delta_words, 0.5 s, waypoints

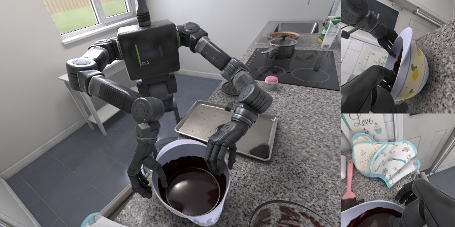R -100 449 249, 44 80 -40, -89 34 -31, 36, tips 15 21 124, 20 72 126, 4 72 125, -12 73 122, -27 74 109. L 95 448 302, -6 84 -53, 94 23 25, 36, tips 15 -21 124, 21 -72 125, 4 -73 125, -13 -73 121, -28 -75 109. Camera 543, -8 61 79, 99 13 0

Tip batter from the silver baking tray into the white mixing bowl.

R left 26 up 86 away 29 close 1t500500500i500500500m500500500r499500500l500500500 L right 13 up 82 away 32 open 1t499500500i500501500m500500500r500500500l500500500
